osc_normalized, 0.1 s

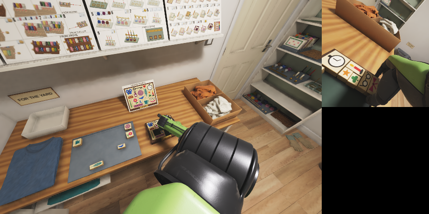R 291 -478 46, 1 0 -100, -51 -86 0, 34, tips 15 12 125, 15 79 125, 6 43 71, -10 40 64. Base. Head -52 49. Camera 98 -62 828, 41 -52 -75, -78 -62 0

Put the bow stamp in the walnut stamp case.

[0.000, 0.000, 0.000, 0.000, 0.000, 0.000, 0.24, 0.000, 0.000, 0.000, 0.000, 0.000, 0.000, 0.000, 0.000, 0.006, 0.000, 0.000, 0.000, 0.000, 0.000, 0.000, 0.000, 0.000]
